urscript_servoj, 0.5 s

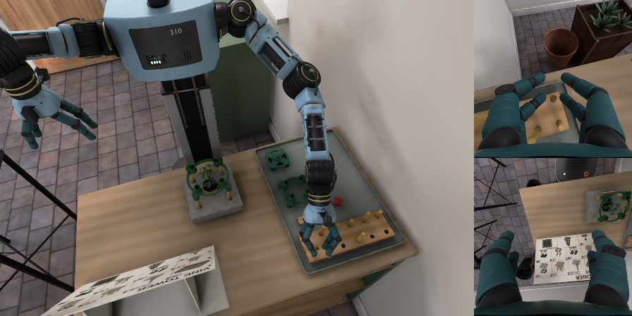R joints 125 54 -97 98 114 -108 -43, 443 -250 446, 0 0 -100, 0 100 0, 112, tips 19 -66 131, 19 66 131, -19 66 131, -19 -66 131. L joints 52 40 -56 57 59 -36 94, 711 340 113, 69 -10 -71, -14 -99 1, 22, tips 19 19 131, 19 -19 131, -19 -19 131, -19 19 131. Torso joints 771. Base. Camera 960 114 951, -59 4 -81, 16 99 -6
servoj([2.1741, 0.9338, -1.6854, 1.7031, 1.9826, -1.8875, -0.7564]) # right
rq_move(0) # right
set_thumb([0.019, -0.066, 0.131]) # right
set_index([0.019, 0.066, 0.131]) # right
set_middle([-0.019, 0.066, 0.131]) # right
set_ring([-0.019, -0.066, 0.131]) # right
servoj([0.9050, 0.6918, -0.9688, 0.9927, 1.0303, -0.6307, 1.6487]) # left
rq_move(204) # left
set_thumb([0.019, 0.019, 0.131]) # left
set_index([0.019, -0.019, 0.131]) # left
set_middle([-0.019, -0.019, 0.131]) # left
set_ring([-0.019, 0.019, 0.131]) # left
set_torso([0.771])
set_base([0.000, 0.000, 0.0000])

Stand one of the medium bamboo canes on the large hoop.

servoj([2.1739, 0.9332, -1.6855, 1.7018, 1.9830, -1.8880, -0.7571]) # right
servoj([0.8889, 0.6647, -0.9735, 0.9509, 1.0144, -0.5906, 1.6446]) # left
set_base([0.000, 0.000, -0.0001])
